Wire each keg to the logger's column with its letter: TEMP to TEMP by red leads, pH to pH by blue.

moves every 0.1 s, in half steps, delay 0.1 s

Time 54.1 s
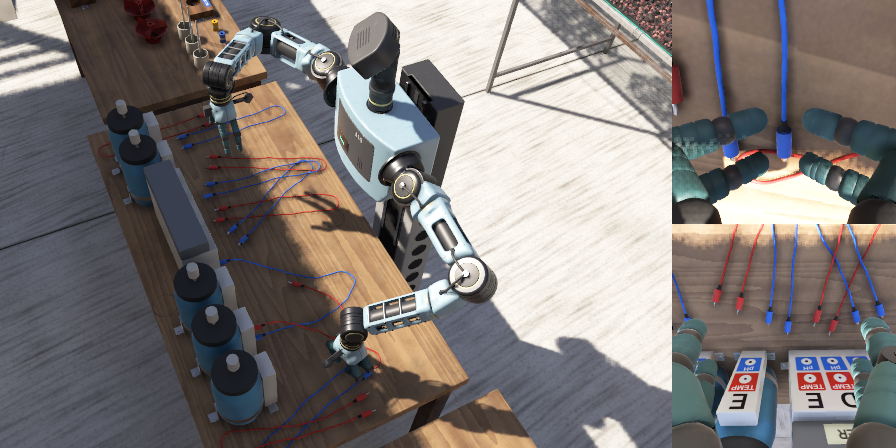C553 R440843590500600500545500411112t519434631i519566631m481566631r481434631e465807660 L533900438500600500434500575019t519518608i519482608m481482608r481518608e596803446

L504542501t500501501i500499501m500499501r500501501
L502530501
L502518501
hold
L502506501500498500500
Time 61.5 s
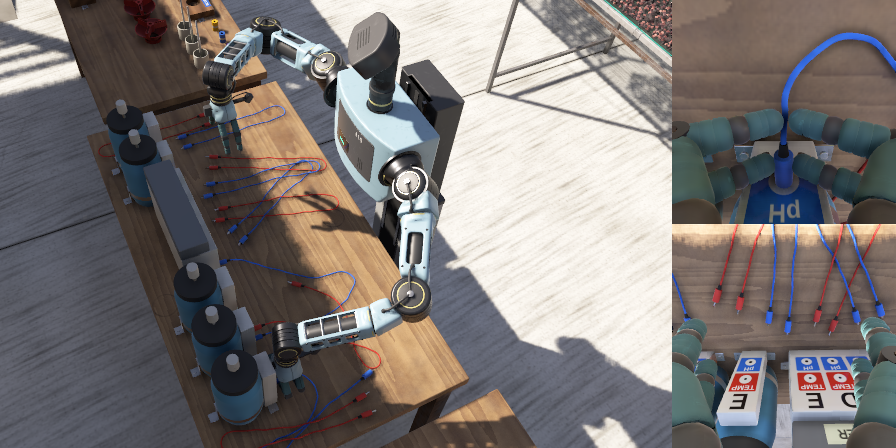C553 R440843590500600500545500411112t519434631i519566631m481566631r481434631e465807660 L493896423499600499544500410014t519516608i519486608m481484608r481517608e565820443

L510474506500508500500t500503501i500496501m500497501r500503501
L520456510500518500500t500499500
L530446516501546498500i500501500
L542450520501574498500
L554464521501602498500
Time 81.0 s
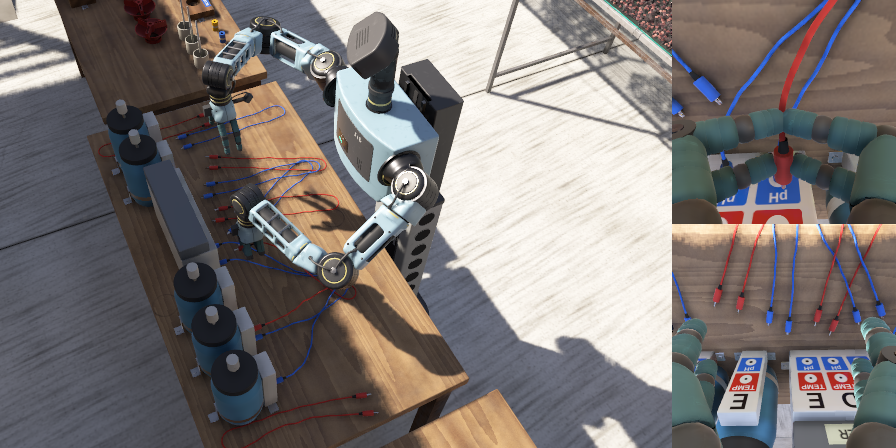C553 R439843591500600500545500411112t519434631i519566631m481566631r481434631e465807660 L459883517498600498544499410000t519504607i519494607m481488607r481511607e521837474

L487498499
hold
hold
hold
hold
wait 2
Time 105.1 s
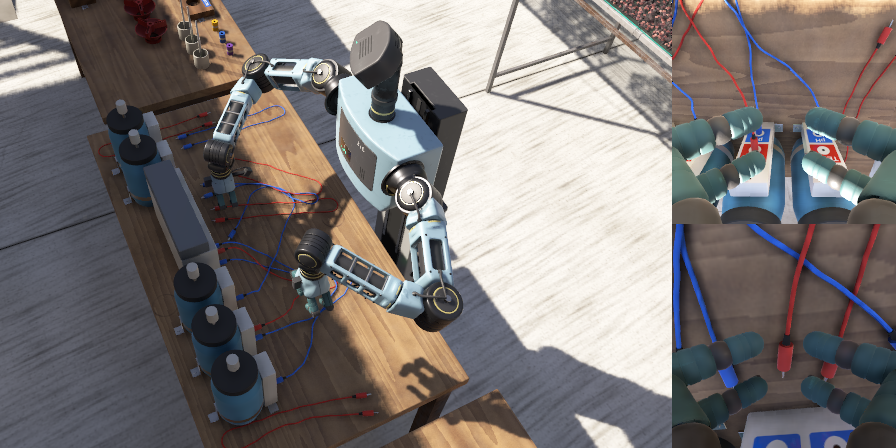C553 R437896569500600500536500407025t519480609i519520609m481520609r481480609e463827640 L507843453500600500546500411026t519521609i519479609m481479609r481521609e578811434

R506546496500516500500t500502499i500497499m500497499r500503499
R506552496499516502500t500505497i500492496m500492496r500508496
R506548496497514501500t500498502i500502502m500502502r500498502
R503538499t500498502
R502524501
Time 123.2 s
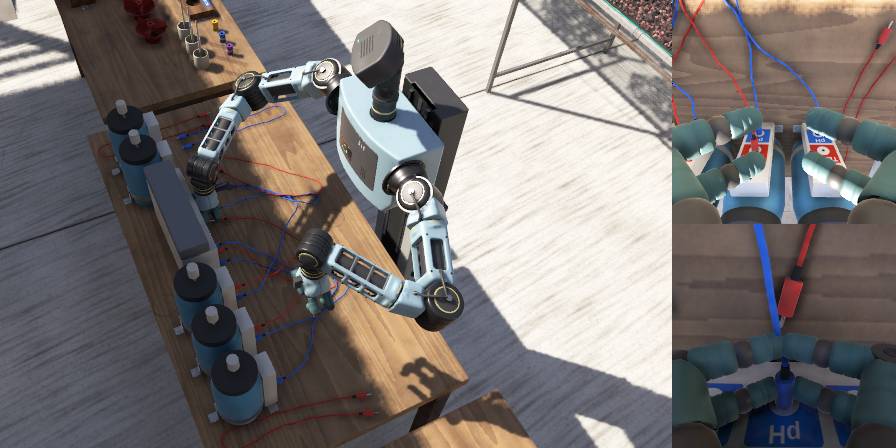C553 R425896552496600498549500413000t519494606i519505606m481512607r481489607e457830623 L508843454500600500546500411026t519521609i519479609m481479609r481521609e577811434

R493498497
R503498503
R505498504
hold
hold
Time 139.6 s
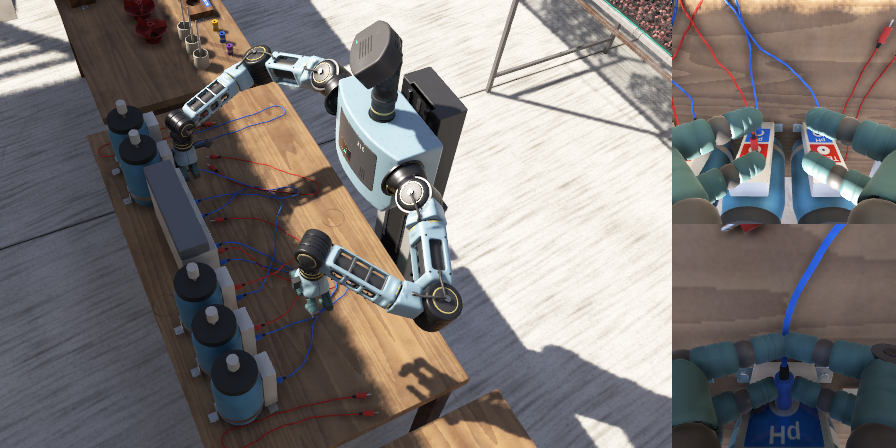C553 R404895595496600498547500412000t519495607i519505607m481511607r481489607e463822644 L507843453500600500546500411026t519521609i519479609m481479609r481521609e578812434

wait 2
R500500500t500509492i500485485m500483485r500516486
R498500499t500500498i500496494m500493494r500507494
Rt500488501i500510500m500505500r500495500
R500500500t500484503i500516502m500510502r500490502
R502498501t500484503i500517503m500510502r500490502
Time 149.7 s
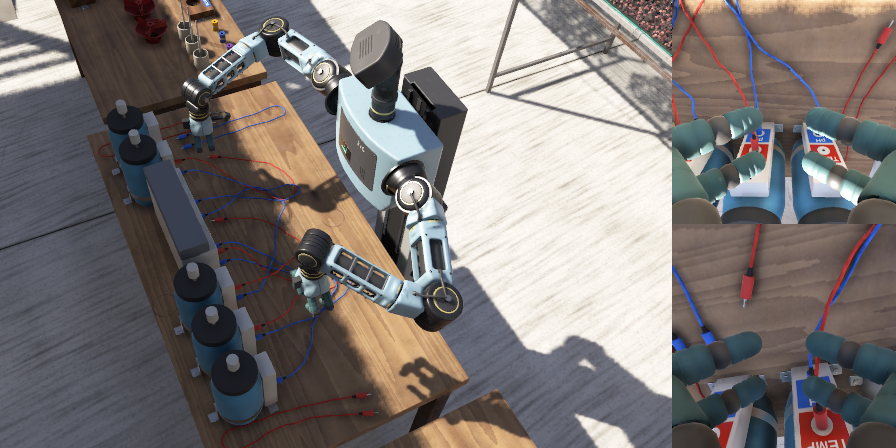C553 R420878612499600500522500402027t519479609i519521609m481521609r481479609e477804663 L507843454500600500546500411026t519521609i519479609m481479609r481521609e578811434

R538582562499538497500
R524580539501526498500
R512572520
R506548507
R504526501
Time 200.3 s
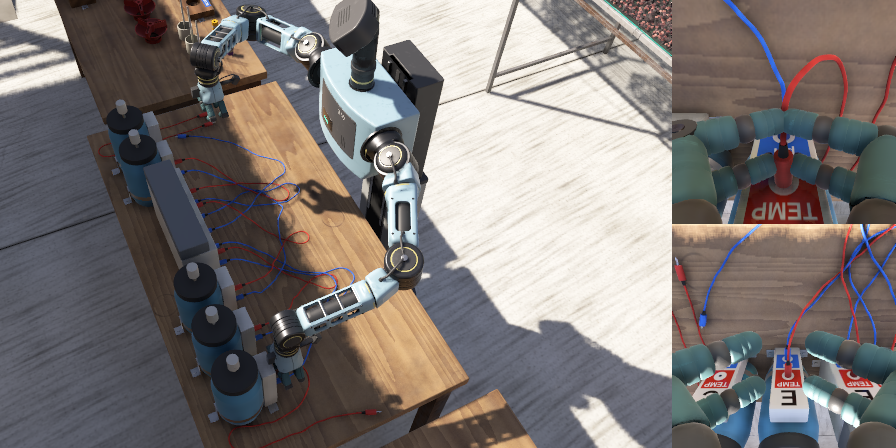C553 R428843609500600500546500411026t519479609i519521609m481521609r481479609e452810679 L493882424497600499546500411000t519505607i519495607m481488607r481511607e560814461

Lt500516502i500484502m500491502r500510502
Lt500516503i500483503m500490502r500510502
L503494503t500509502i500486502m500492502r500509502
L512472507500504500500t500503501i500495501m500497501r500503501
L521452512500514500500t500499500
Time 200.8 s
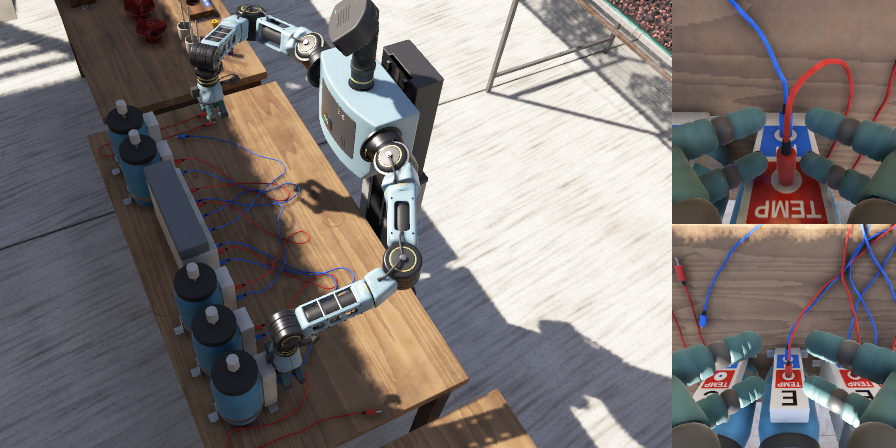C553 R428843609500600500546500411026t519479609i519521609m481521609r481479609e452810679 L492882424497600499546500411028t519522609i519478609m481479609r481522609e561813461

L534444517500540500500t500499500i500502500r500499500
L547450518500568500500
L560470510501598498500
L569490499501618498500
L570506486501630498500
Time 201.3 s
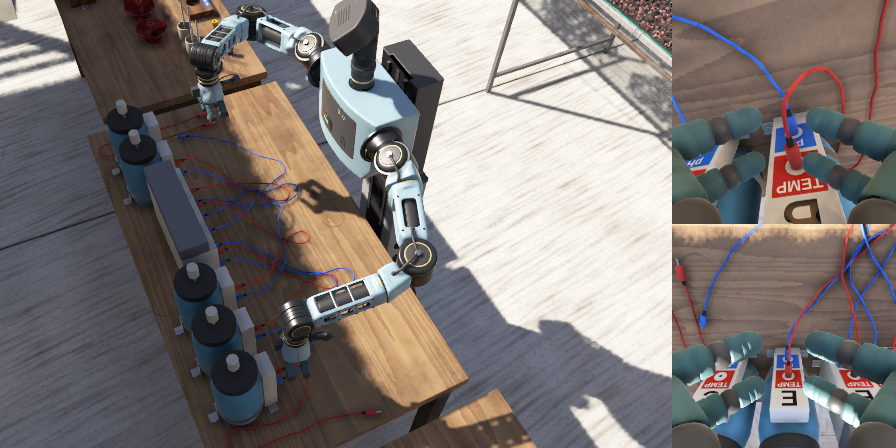C553 R428843609500600500546500411026t519479609i519521609m481521609r481479609e452810679 L500873426497600499508499400026t519521609i519479609m481479609r481521609e571808462

L567512481501634498500
L564516477499636497500
L561516476499636497500
L559518475498636499500
L557518475498636499500
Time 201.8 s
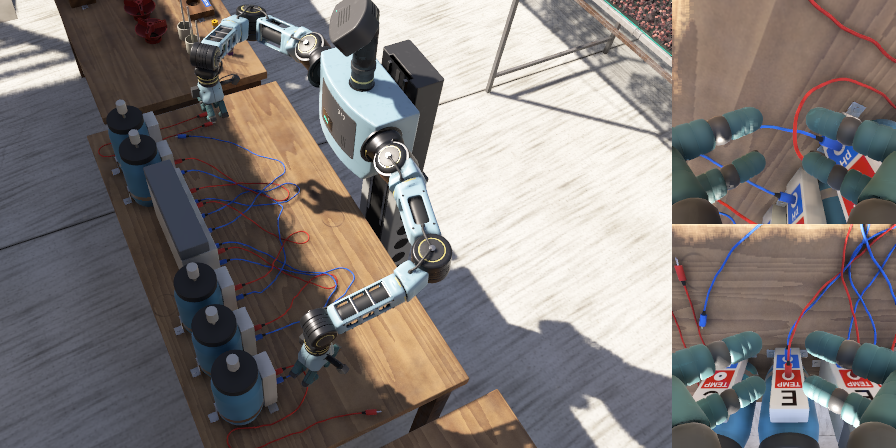C553 R428843609500600500546500411026t519479609i519521609m481521609r481479609e452810679 L513876422499600501425500434026t519521609i519479609m481479609r481521609e577806463

L557520475498636499500
L555520474498636499500
L555520474498636499500
L556520472498636499500
L558522471498636499500
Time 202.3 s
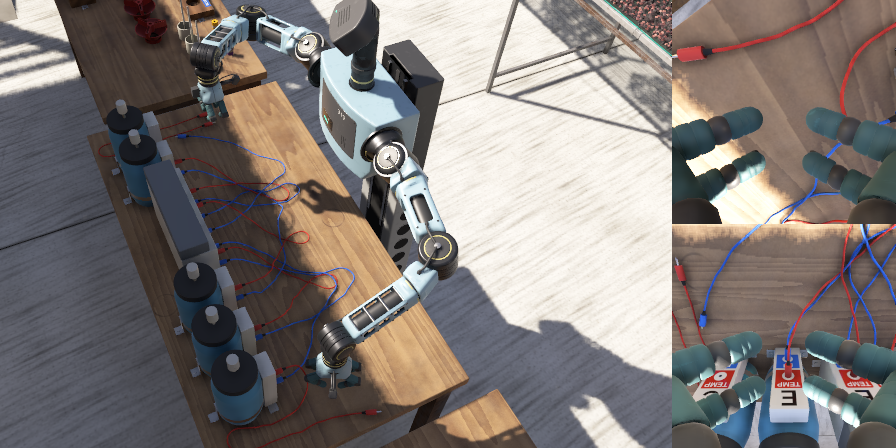C553 R428843609500600500546500411026t519479609i519521609m481521609r481479609e452810679 L524880416500600501402500522026t519521609i519479609m481479609r481521609e581805464

L560522472499636502500
L563524469499634502500
L566528467499630502500
L561530470497614501500
L552536475498592499500
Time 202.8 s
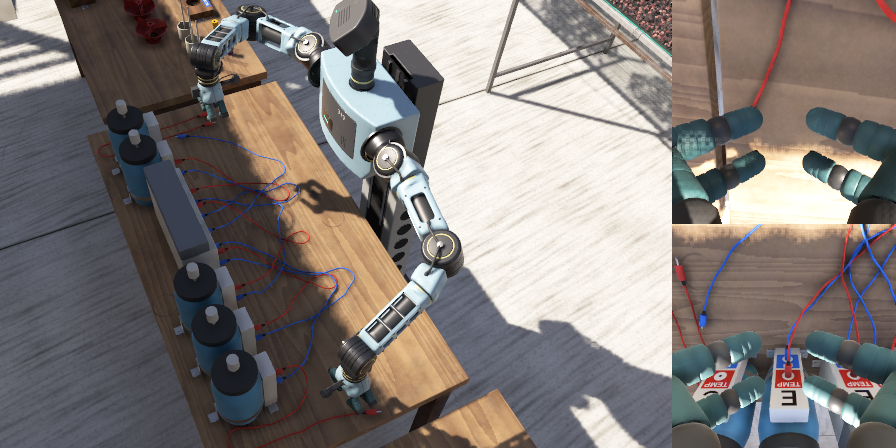C553 R428843609500600500546500411026t519479609i519521609m481521609r481479609e452810679 L536885410500600501459499591026t519521609i519479609m481479609r481521609e583804465

L534546483498560499500
L520558493
L507546498
L504528501
hold
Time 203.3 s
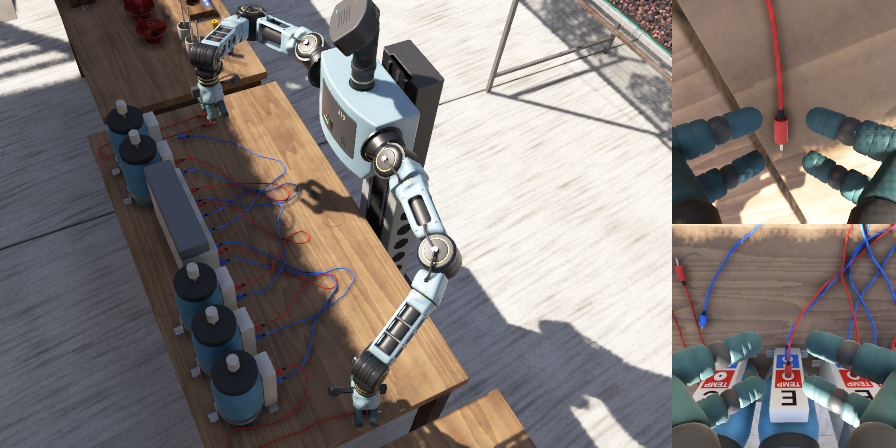C553 R428843609500600500546500411026t519479609i519521609m481521609r481479609e452810679 L542894406500600500491500600026t519521609i519479609m481479609r481521609e581807464

hold
hold
hold
L500518500t500498499i500503499m500503499r500497499
L501538498t500494496i500509495m500509495r500491495
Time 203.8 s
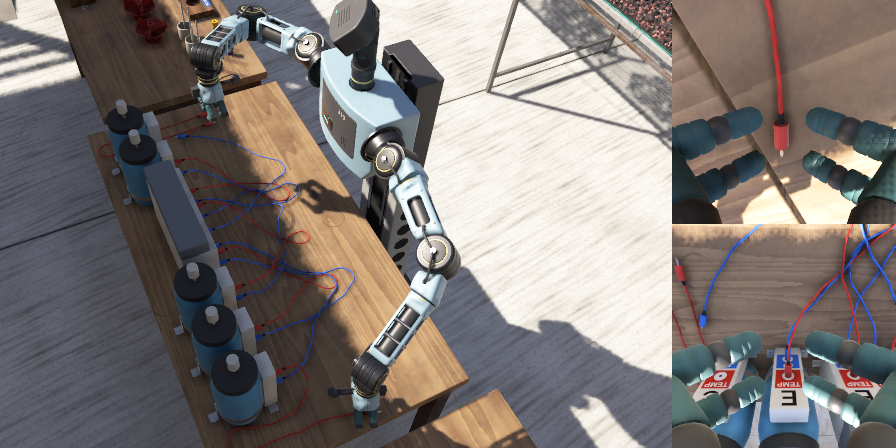C553 R428843609500600500546500411026t519479609i519521609m481521609r481479609e452810679 L542896406500600500491500600026t519521609i519479609m481479609r481521609e580808464

L503552499500498500500t500497499i500505498m500505498r500495498
L503552499t500493496i500510494m500510494r500489494
L502542501t500502502i500497502m500497502r500503502
L502530501t500502502i500496503m500496503r500504503
hold
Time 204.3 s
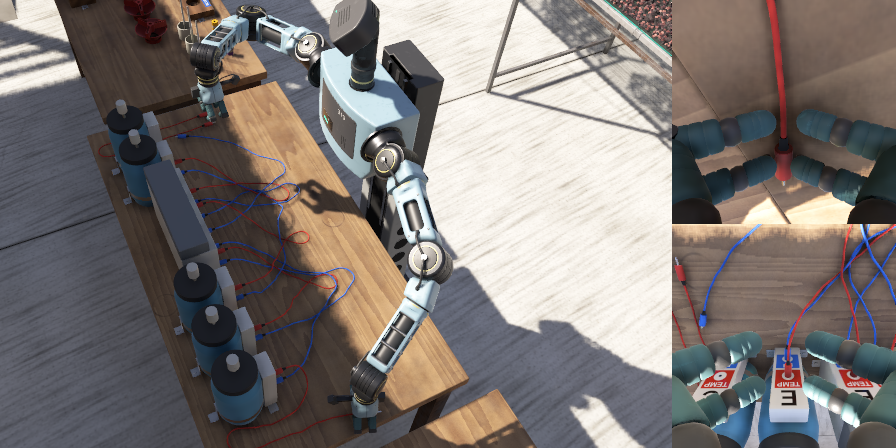C553 R428843609500600500546500411026t519479609i519521609m481521609r481479609e452810679 L542906406500600500490500600017t519517608i519485607m481485607r481515607e576813464

hold
hold
Li500498501m500498501r500502501
Lt500502502i500498502m500497502r500503502
Li500497502
Lt500496501i500504501m500504501r500496501
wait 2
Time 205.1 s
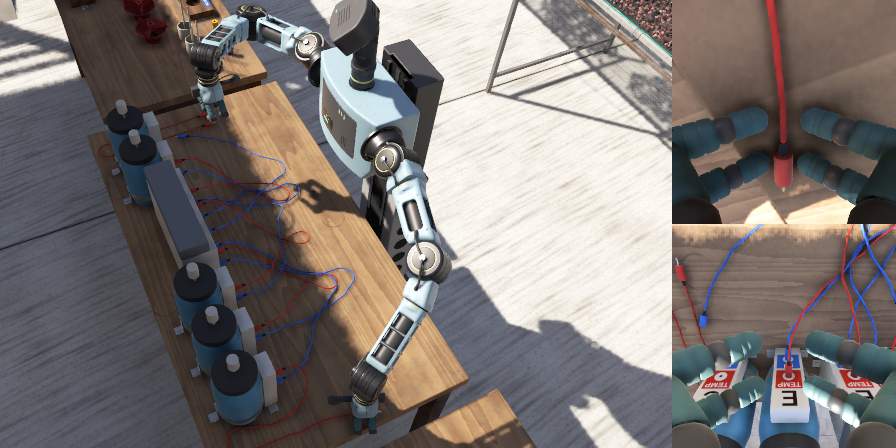C553 R428843609500600500546500411026t519479609i519521609m481521609r481479609e452810679 L542906406500600500490500600017t519517609i519483609m481483609r481517609e576814464

Lt500495500i500505500m500505500r500495500
Li500504501m500504501r500496501
Lt500496501i500504501m500499501r500501501
Lt500496500i500504500
Lt500495500i500505500
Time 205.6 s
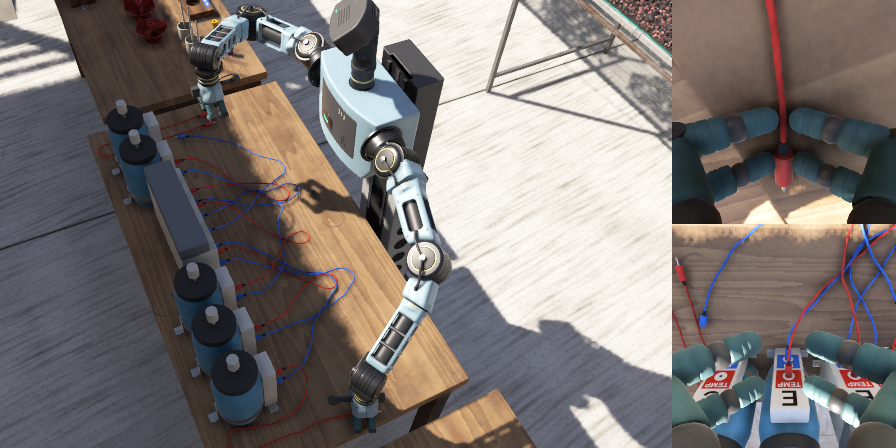C553 R428843609500600500546500411026t519479609i519521609m481521609r481479609e452810679 L542906406500600500490500600004t519510609i519490609m481487609r481513609e576814464

Lt500495500i500505500
Lt500495501
Lt500499500i500501500
Lt500495496i500509494m500509495r500491495
Lt500490491i500516486m500518487r500483487
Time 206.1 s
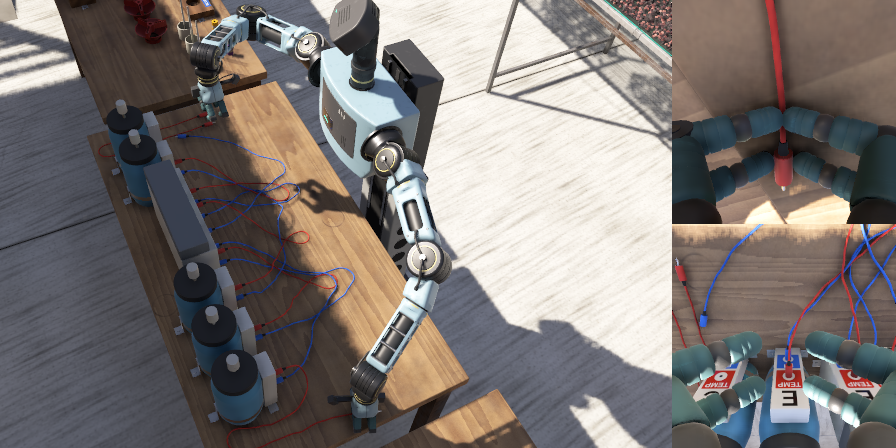C553 R428843609500600500546500411026t519479609i519521609m481521609r481479609e452810679 L542906406500600500490500600000t519506609i519492609m481486609r481514609e576814464

Lt500486486i500521479m500522480r500479480
L501486503t500487488i500519481m500520482r500480482
L501454503
L496420509499494502500r500481483
L488396521500484500500
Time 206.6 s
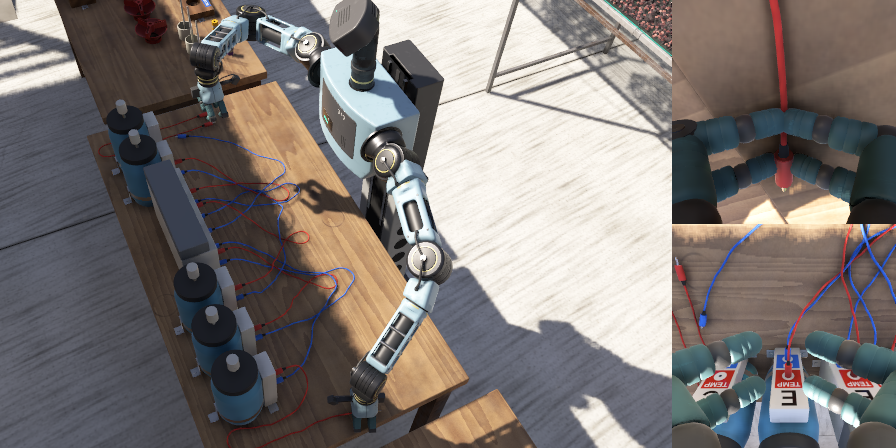C553 R428843609500600500546500411026t519479609i519521609m481521609r481479609e452810679 L542903406500600500490500600000t519505607i519495607m481489607r481511607e578810464

L472396545500468500500
L451410573500450500500
L438432596502432501500
L428446610502418501500
L423456616503408499500
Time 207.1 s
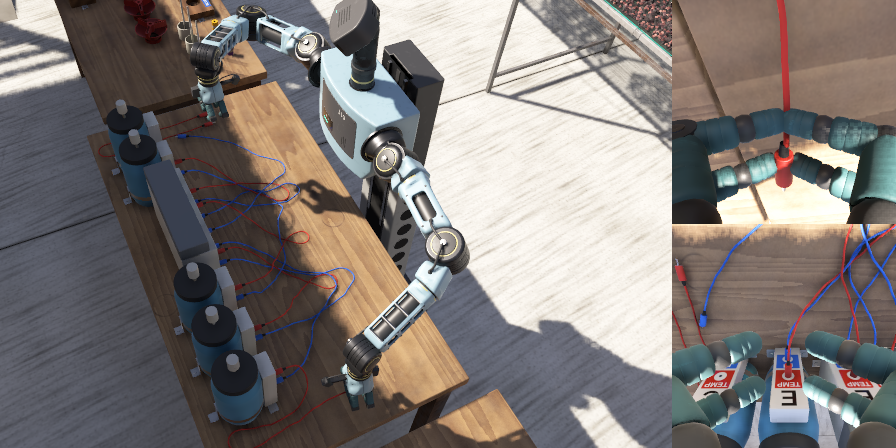C553 R428843609500600500546500411026t519479609i519521609m481521609r481479609e452810679 L534885417500600499462501593000t519505607i519495607m481489607r481511607e587800467

L421460617503402499500
L420466619502396501500
L420470619502390501500
L419474621504386501500
L419478621504382501500
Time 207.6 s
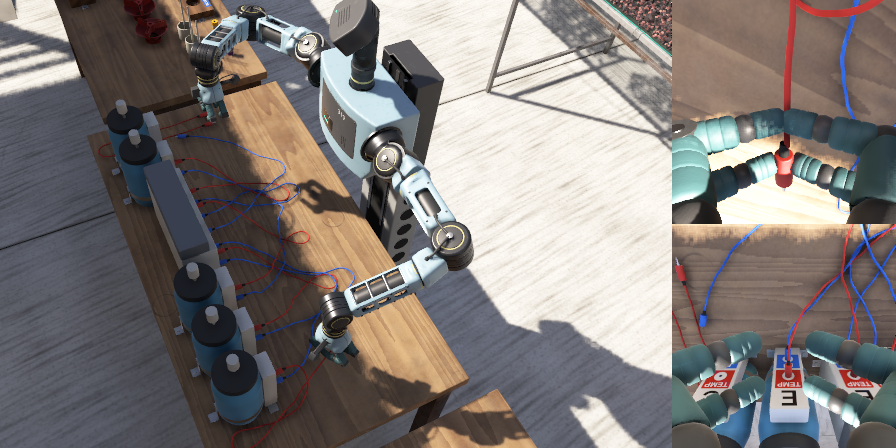C553 R428843609500600500546500411026t519479609i519521609m481521609r481479609e452810679 L519878441501600500411501546000t519505607i519495607m481489607r481511607e586800466

L419482621504380501500
L419486621502378501500
L419490621502378501500
L419494621502378501500e427550483
L419496621502378501500
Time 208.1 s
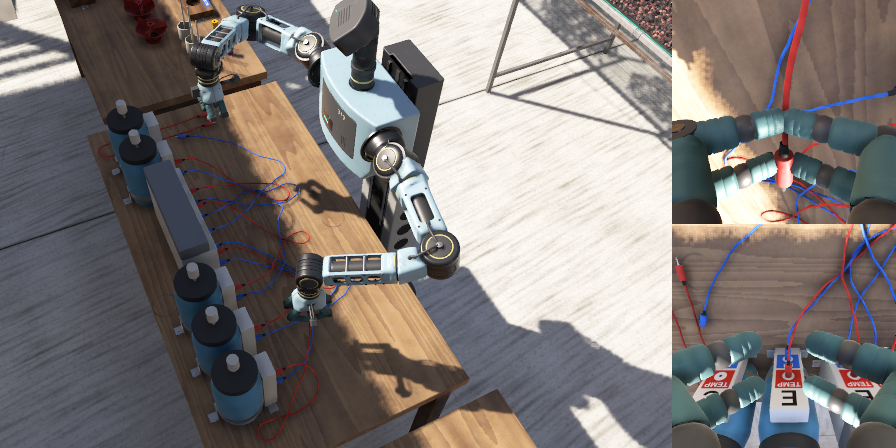C553 R428843609500600500546500411026t519479609i519521609m481521609r481479609e452810679 L502875465499600501406500466000t519505607i519495607m481489607r481511607e577808463

L420498619501380503500
L422500620501382503500
L422502620501384503500
L421504622503388503500
L419506621501394503500
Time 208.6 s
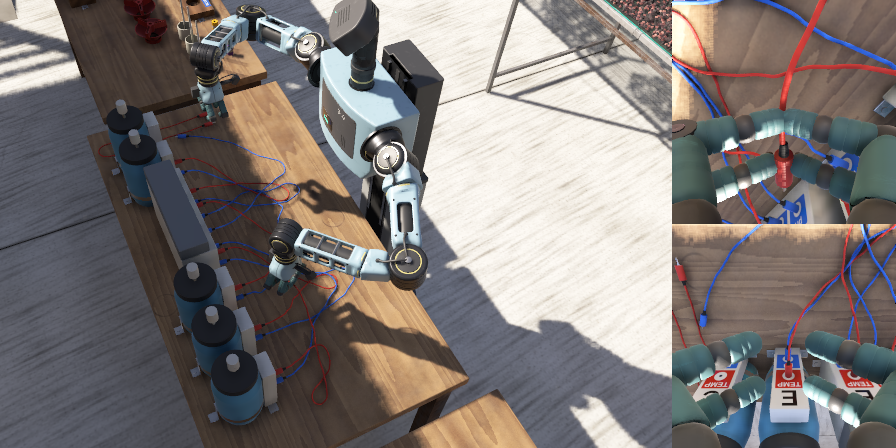C553 R428843609500600500546500411026t519479609i519521609m481521609r481479609e452810679 L486875489498600500461499408000t519505607i519495607m481489607r481511607e557820463

L419508621501400503500
L420508619501406503500
L421510617501414503500
L421510616501422503500
L419512610501440503500
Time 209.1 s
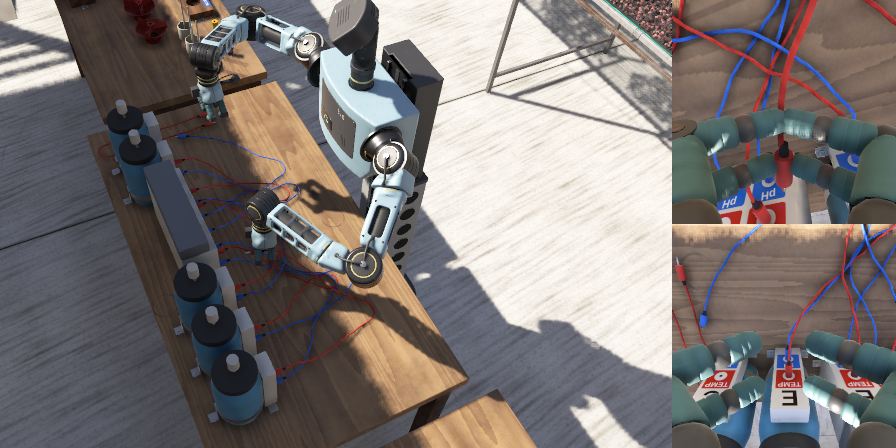C553 R428843609500600500546500411026t519479609i519521609m481521609r481479609e452810679 L470877513498600499526499403000t519505607i519495607m481489607r481511607e532832473

L415516605
L416520586499482502500
L422522558499494502500
L441520531
hold
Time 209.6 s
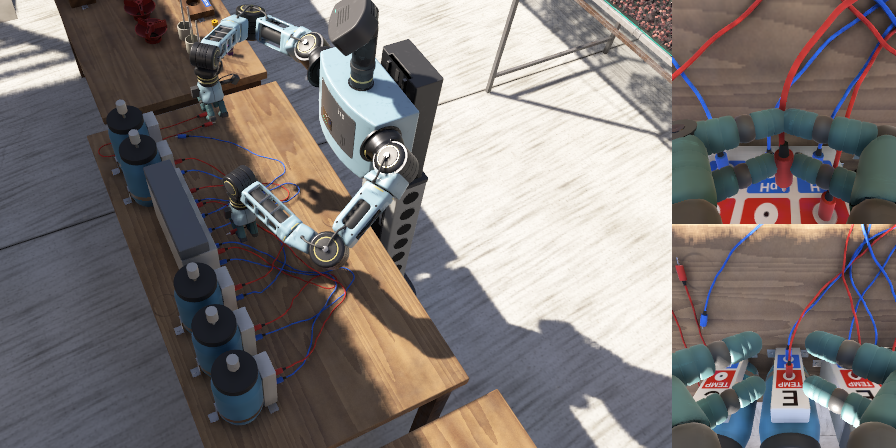C553 R428843610500600500546500411026t519479609i519521609m481521609r481479609e452810679 L453881531498600498546499411000t519505607i519495607m481489607r481511607e515835488

L487506501
hold
hold
hold
hold
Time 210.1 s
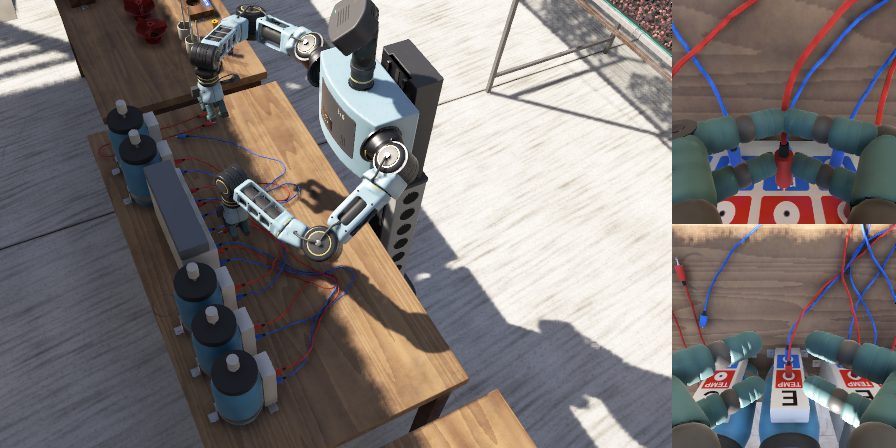C553 R428843609500600500546500411026t519479609i519521609m481521609r481479609e452810679 L450882532497600498546499411000t519505607i519495607m481489607r481511607e514835489

hold
hold
L503500497
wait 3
L487496489
L471494480
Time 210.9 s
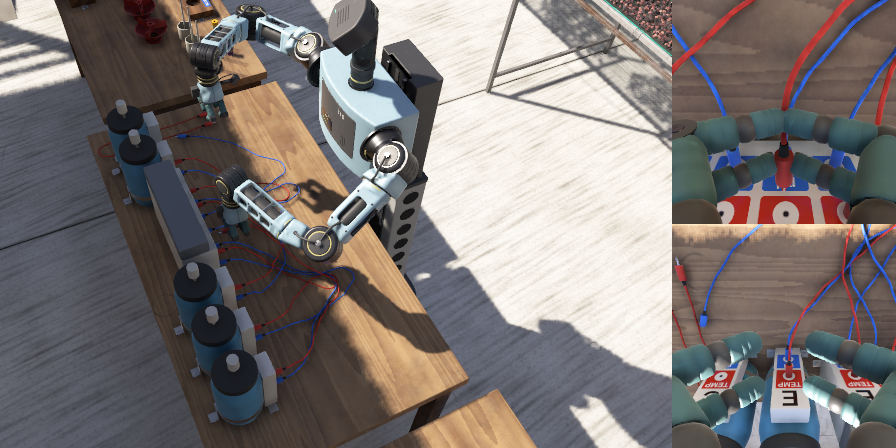C553 R428843609500600500546500411026t519479609i519521609m481521609r481479609e452810679 L449882531497600498546499411000t519505607i519495607m481489607r481511607e514835489

L464494478
L467496481
L474498484
L480498486
L483498489
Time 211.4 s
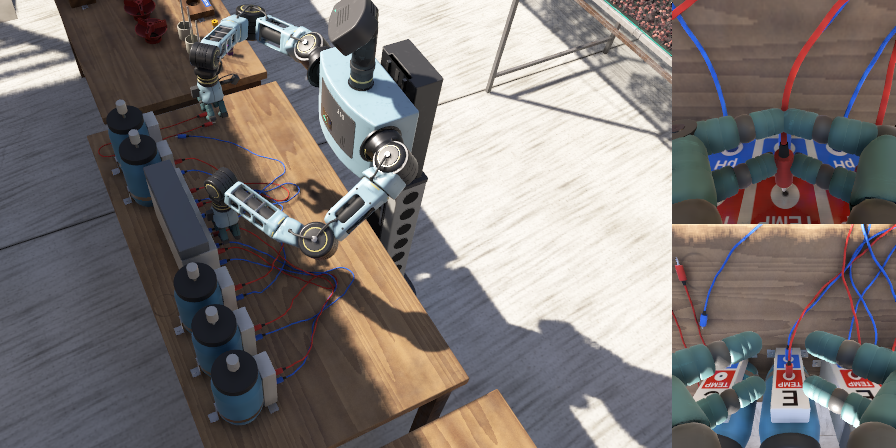C553 R428843609500600500546500411026t519479609i519521609m481521609r481479609e452810679 L443882528497600498546499411000t519505607i519495607m481489607r481511607e511833491

L483498489
L477498487
L472500483
L475500486
L483500489
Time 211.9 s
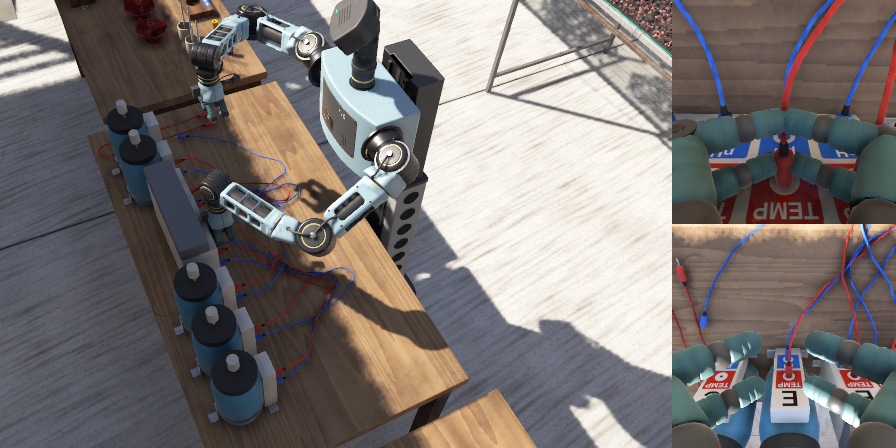C553 R429843610500600500546500411026t519479609i519521609m481521609r481479609e452810679 L440882526497600498546499411000t519505607i519495607m481489607r481512607e509832492

L495500496
L504500501
L506500502
hold
hold
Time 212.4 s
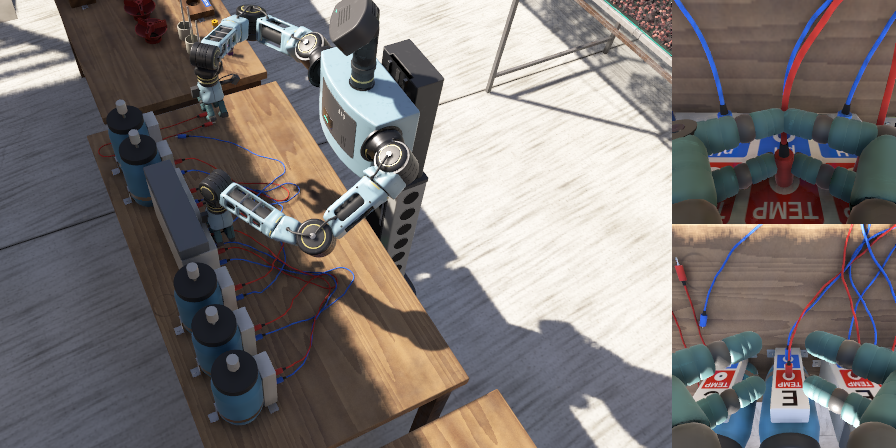C553 R428843609500600500546500411026t519479609i519521609m481521609r481479609e452810679 L440882526496600498546500411000t519505607i519495607m481489607r481512607e509832492

L504498501
hold
hold
R487522517500502500500 L502500501t500490491i500515485m500517485r500483485
R473546532500506500500 L500500500t500500497i500504494m500507494r500492494
R455572551500514500500 Lt500512501i500490500m500495500r500505500
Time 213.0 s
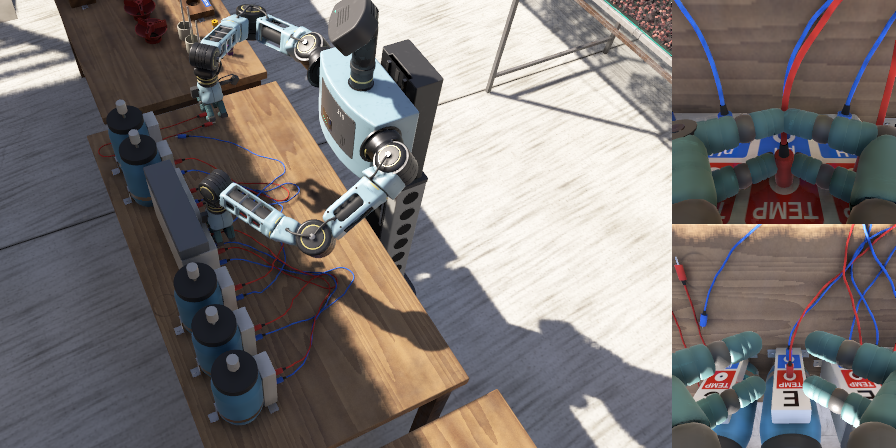C553 R426846611500600500545500411026t519479609i519521609m481521609r481479609e454810680 L440882526497600498546500411000t519505607i519495607m481489607r481512607e509832492

R444586562500522500500 Lt500516502i500484502m500490502r500509502
R438594568502532501500 L502498501t500517503i500483503m500489502r500510502
R436598572501538503500 L504492501t500509502i500485503r500508502
R435598574501542503500 L515470506t500502501i500493501m500497501r500503501
R435598574501544503500 L529446509t500499500i500499500
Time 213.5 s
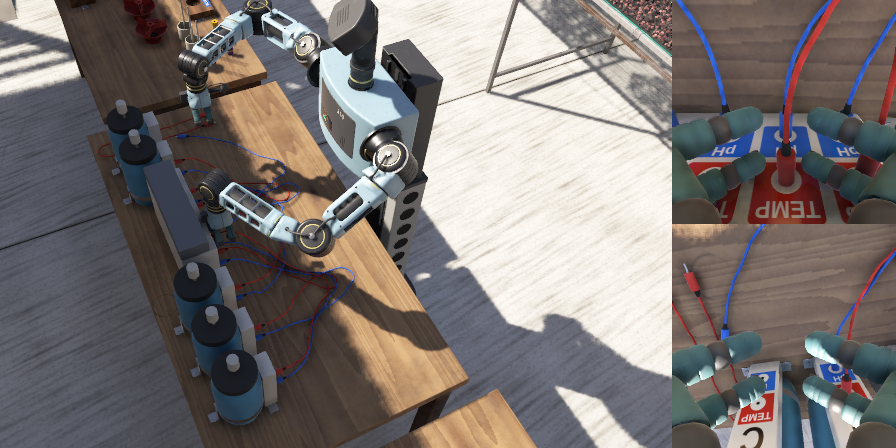C553 R414865624501600500526500403026t519479609i519521609m481521609r481479609e460808686 L440881526497600498546500411030t519522609i519476610m481478609r481522609e509832491

R436598572501544503500 L557432507i500502500m500501500r500499500
R436600572501542503500 L584432500501500498500
R439600569501536503500 L601442477
R444598562501530503500 L605450448i500501500
R458590548501520503500 L604456424501500496500
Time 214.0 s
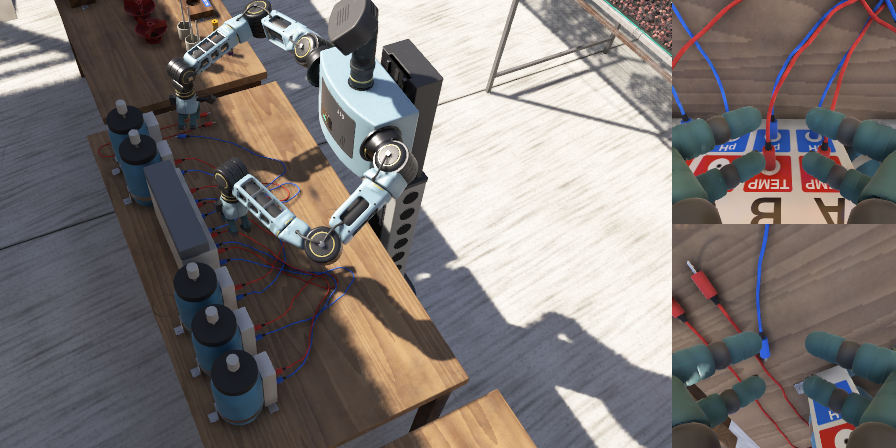C553 R401885639501600500499500400026t519479609i519521609m481521609r481479609e459813685 L455868525496600498546500411027t519521609i519478609m481479609r481521609e518831482

R473576532 L601460410e594468422
R487550517 L597460404501500496500e598452424
R495526507 L592460400501500496500e604448430
L590460399
L589460397502500494500
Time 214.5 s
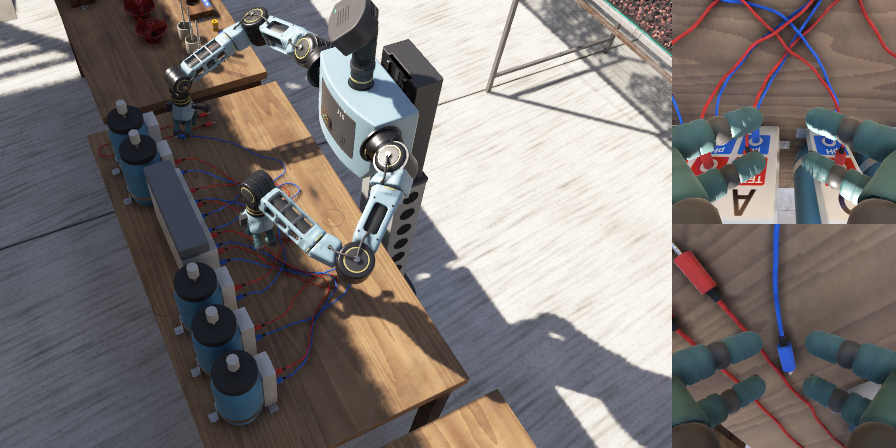C553 R397896643500600500494500400026t519479609i519521609m481521609r481479609e458817683 L473860506497600499546501411026t519521609i519479609m481479609r481521609e538823467

L591460398
L590458399
L587452407
L581444417499498497500
L562438438
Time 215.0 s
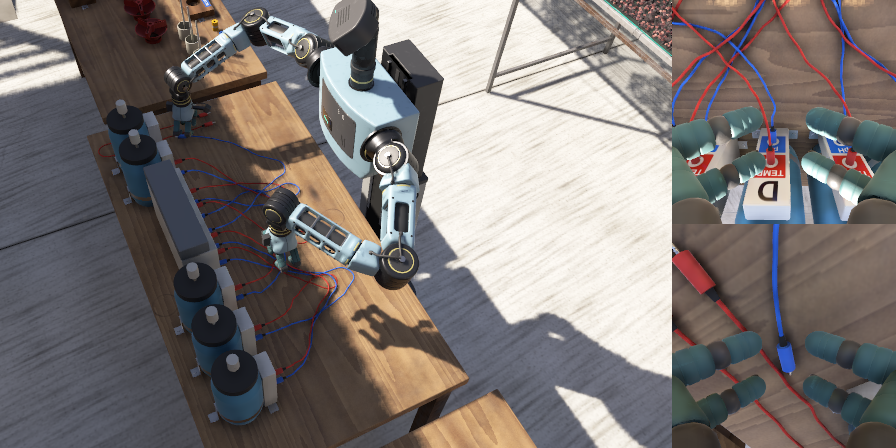C553 R397896643500600500494500400026t519479609i519521609m481521609r481479609e458817683 L490851487499600500546501411026t519521609i519479609m481479609r481521609e561813461

L541438460
L521454478
hold
hold
hold
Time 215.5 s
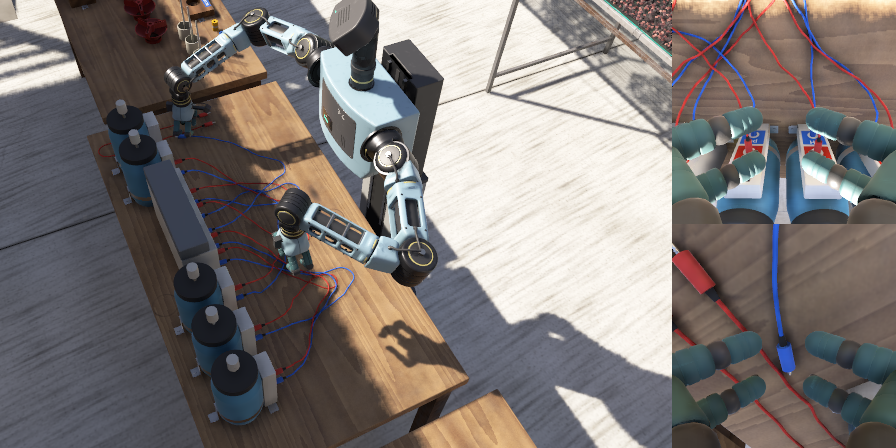C553 R397896643500600500494500400026t519479609i519521609m481521609r481479609e458817683 L494843481500600500546500411026t519521609i519479609m481479609r481521609e566809461

hold
hold
R504520501500488500500t500502499i500498499m500497499r500503499
R504540501500476500500t500507496i500490494m500490494r500510494
R504554500500470500500t500503499i500496498m500496498r500504498
R504552500500472500500t500508495i500488493m500489493r500512493
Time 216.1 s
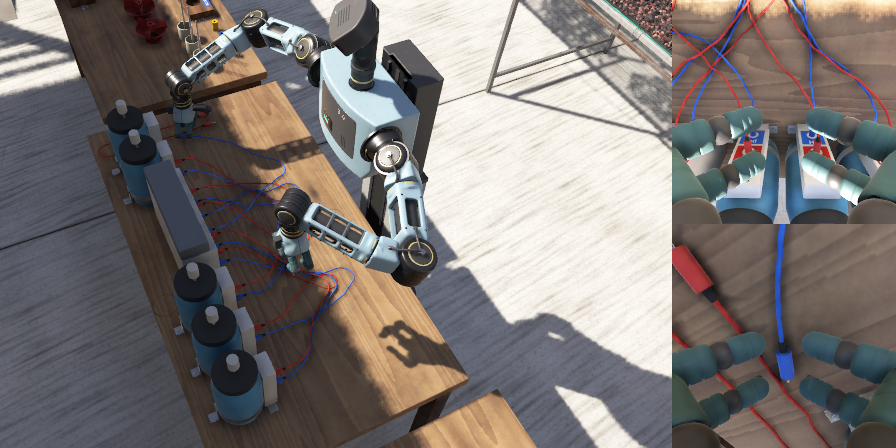C553 R397899643500600500502500400018t519483607i519517607m481517607r481483607e458818682 L495843481500600500546500411026t519521609i519479609m481479609r481521609e566809461

R504542500500480500500t500501501i500499501m500499501r500502501
R504530501t500506497i500492496m500492496r500508496
R502518501t500497503i500505505m500505505r500494505
R502508501
Ri500507505m500507506r500492506
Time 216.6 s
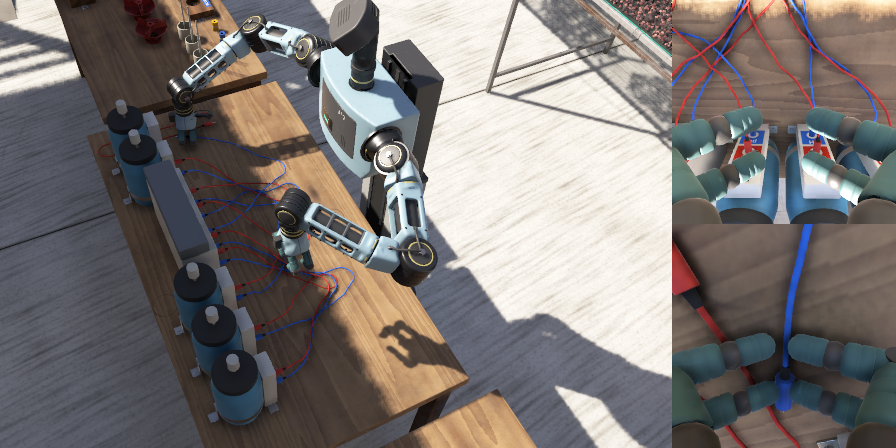C553 R398906643500600500513500401012t519485608i519513607m481514607r481486607e457822680 L495843481500600500546500411026t519521609i519479609m481479609r481521609e566809461

Rm500506504r500494504
Rm500504503
Rt500498502i500503502m500504503r500496503
Rm500504503 L501498503
Rt500498502
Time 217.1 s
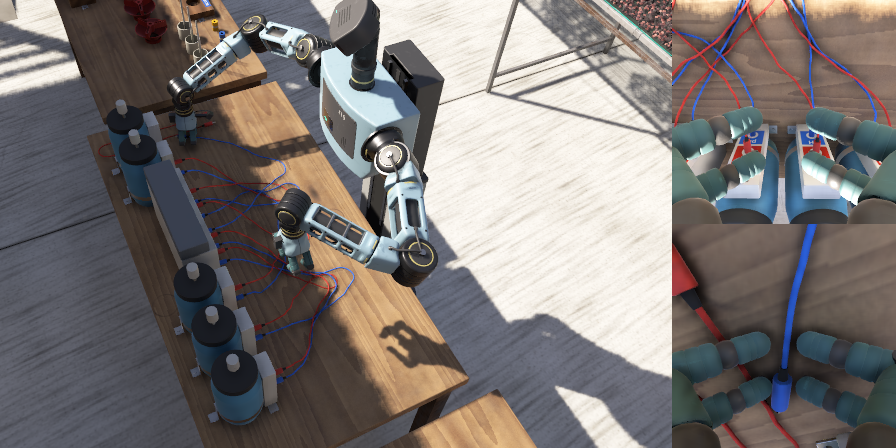C553 R398906643500600500513500401016t519484609i519516608m481516608r481483609e457822680 L495843481500600500546500411026t519521609i519479609m481479609r481521609e565809461

Rm500504503
Rt500503501i500497501m500498502r500502502
Rt500504501i500496501m500496501r500504501
Rt500505500i500495500m500495500r500505500
Rt500505500i500495500m500495500r500505500
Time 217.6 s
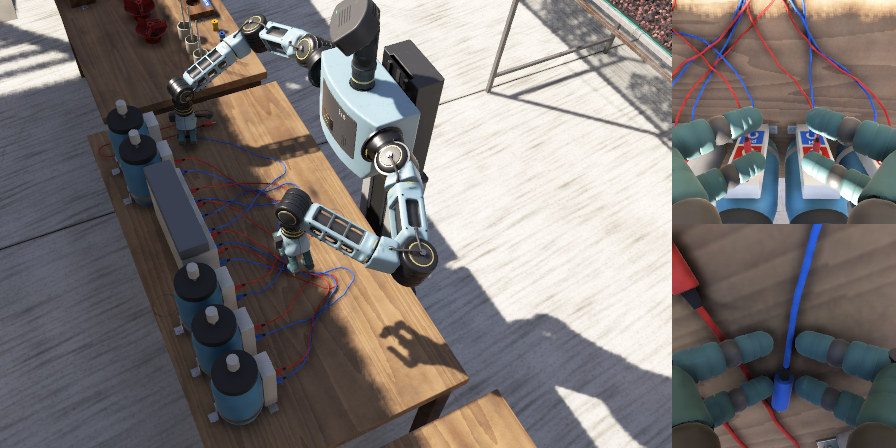C553 R398906643500600500513500401010t519487609i519513609m481514609r481486609e457821680 L495843481500600500546500411026t519521609i519479609m481479609r481521609e566809461

Rt500505500i500495500m500500501r500500501
Rt500505500i500495500m500501500r500499500
Rt500505500i500495500
Rt500505500i500495500
Rt500505500
Rt500502499i500497498m500496499r500504499
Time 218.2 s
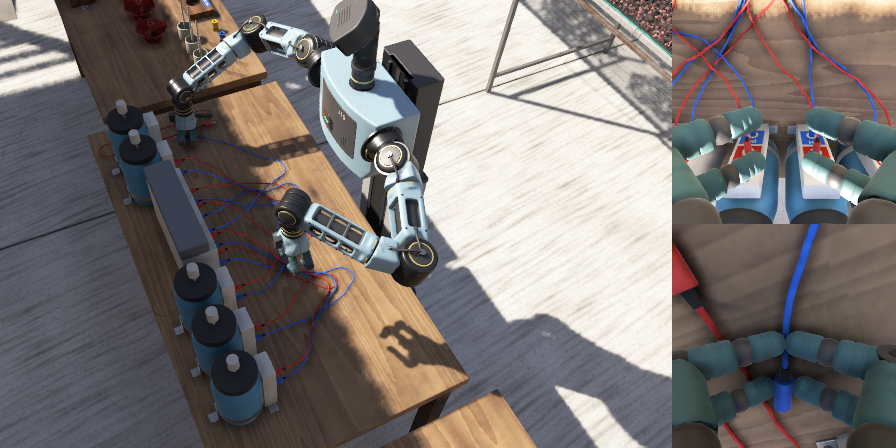C553 R398906643500600500513500401000t519494609i519508609m481514609r481485609e457822680 L495843481500600500546500411026t519521609i519479609m481479609r481521609e566809461

Rt500507494i500488491m500487492r500513492
Rt500511489i500481483m500480484r500520484
R502502501499500502500t500513487i500480480m500480481r500520481
R505482493499492502500t500512488i500481481m500481482r500520482
R510458485499480502500t500512489m500481483r500519483
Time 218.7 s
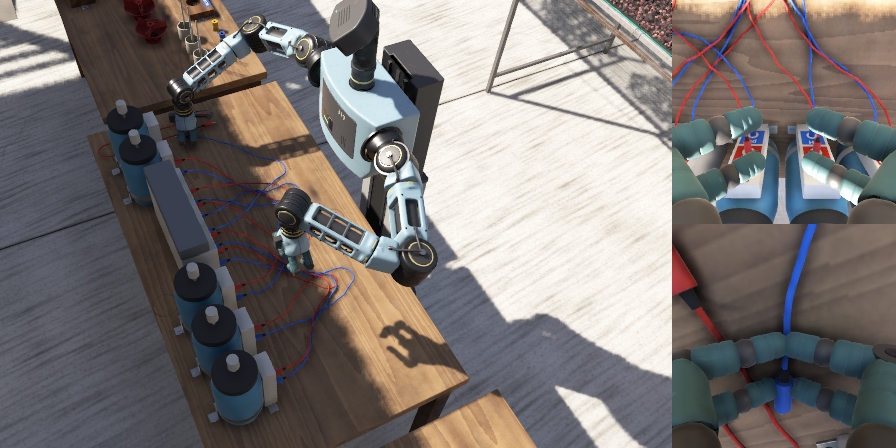C553 R398906643500600500514500401000t519496607i519506608m481511607r481488607e458821681 L495843481500600500546500411026t519521609i519479609m481479609r481521609e566809461

R514438463499460504500i500482482
R518436443498446506500
R507454436498448506500
R495478440499462504500
R488494459499478502500
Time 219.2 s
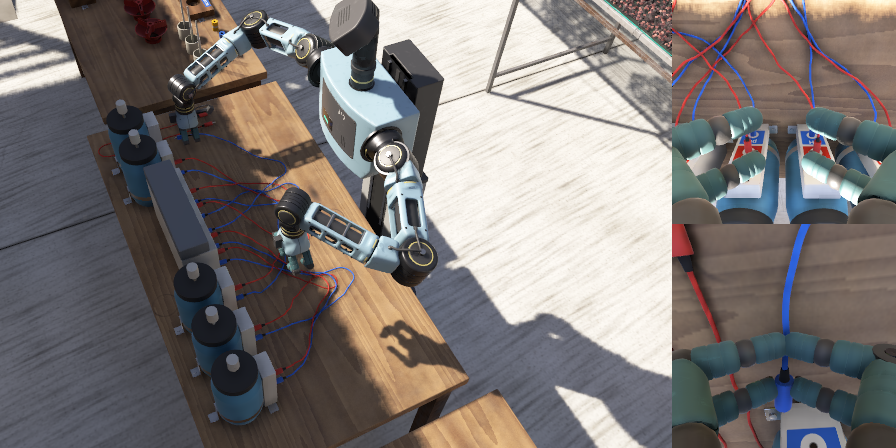C553 R399896633497600499542500409000t519496607i519506608m481511607r481489607e457819681 L495843481500600500546500411026t519521609i519479609m481479609r481521609e566809461

hold
hold
hold
hold
hold
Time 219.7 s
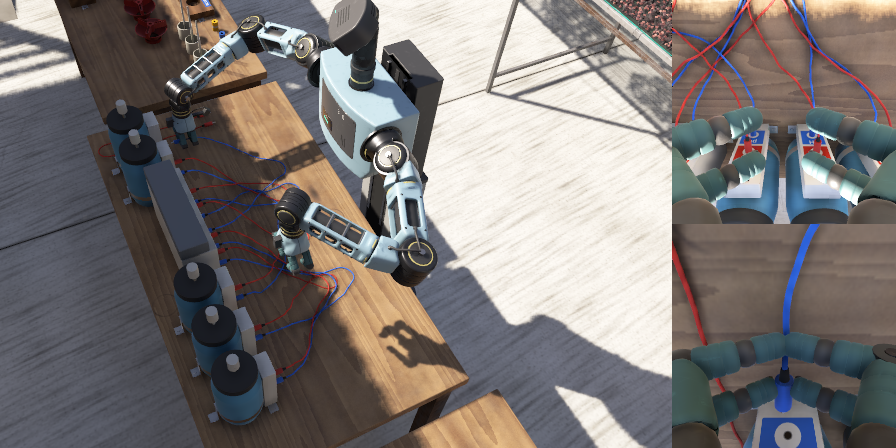C553 R398896630497600498546500411000t519496607i519506608m481511607r481489607e456821679 L495843481500600500546500411026t519521609i519479609m481479609r481521609e566809461

hold
hold
hold
R501500503
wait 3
R487496489501496498500
R474494479501494498500
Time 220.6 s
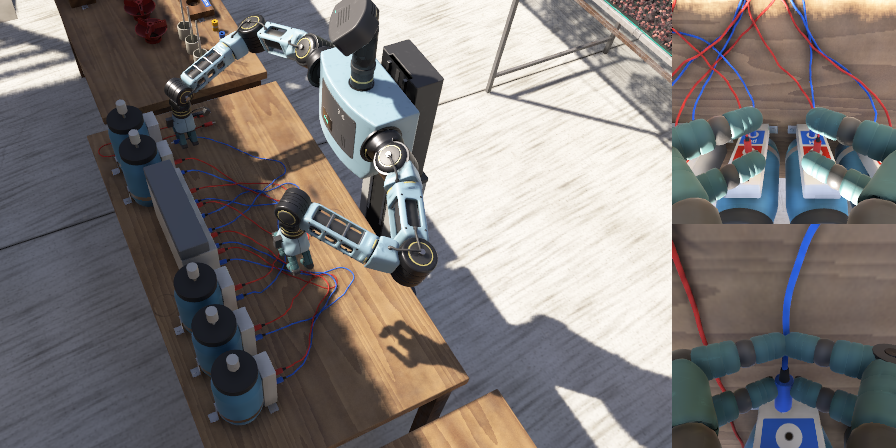C553 R398896630497600498546500411000t519496607i519506608m481511607r481489607e455821679 L495843481500600500546500411026t519521609i519479609m481479609r481521609e566809461

R466492476501492498500
R469494480501492498500
R476496484
R479498488
R482498491
